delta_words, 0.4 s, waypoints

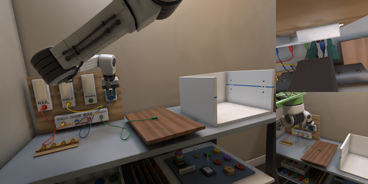R -179 129 815, -11 91 40, 96 -1 28, 26. Base. Camera 305, -1 14 99, 100 10 0

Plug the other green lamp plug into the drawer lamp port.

R right 19 up 23 near 20 cw 7 B500500500
